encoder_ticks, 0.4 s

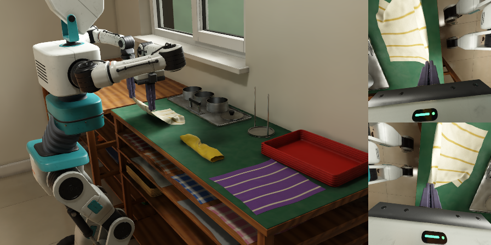R joints 102 32 -95 119 -81 86 -2, 360 -92 112, 0 1 -100, 100 -4 0, 1. L joints 103 41 -96 121 99 -86 -12, 366 137 112, 0 -1 -100, -100 3 0, 2. Torso joints 309. Base. Camera -401 -1705 702, 46 81 -35, 86 -51 -5
3207,2417,966,3402,1127,3026,2024,1,3215,2515,951,3429,3173,1066,1907,2,309,0,0,2048

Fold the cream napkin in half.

3204,2418,964,3409,1125,3024,2029,0,3212,2514,950,3432,3174,1065,1910,0,309,0,0,2048
